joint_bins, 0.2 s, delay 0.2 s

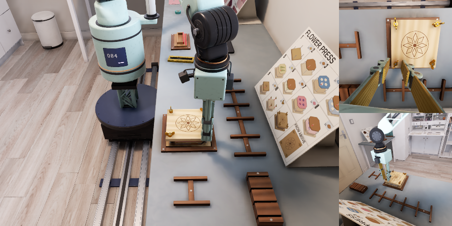R joints -28 52 74 0 54 127, 865 447 75, 0 0 -100, -99 15 0, 38. Torso joints 22. Base. Camera 1473 364 674, -75 -4 -65, -2 100 -4

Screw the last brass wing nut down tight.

128 128 128 128 128 65 55 128 128 128 128
